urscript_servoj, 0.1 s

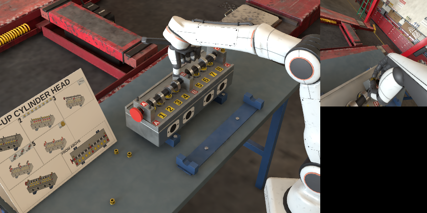R joints 36 15 93 -57 69 59, 499 -446 186, 0 0 -100, -12 -99 0, 1, tips 24 49 155, 26 80 157, 9 63 100, -14 60 89, -31 58 80. Torso joints 416. Base. Camera 478 805 1178, 5 -73 -68, -100 -7 0
servoj([0.6205, 0.2664, 1.6192, -1.0023, 1.2014, 1.0303])
rq_move(253)
set_thumb([0.024, 0.049, 0.155])
set_index([0.026, 0.080, 0.157])
set_middle([0.009, 0.063, 0.100])
set_ring([-0.014, 0.060, 0.089])
set_little([-0.031, 0.058, 0.080])
set_torso([0.416])
set_base([0.000, 0.000, 0.0000])

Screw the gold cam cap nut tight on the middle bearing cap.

servoj([0.6204, 0.2677, 1.6160, -1.0013, 1.2044, 1.0273])
rq_move(254)
set_thumb([0.026, 0.047, 0.155])
set_index([0.025, 0.082, 0.157])
set_base([0.000, 0.000, 0.0002])
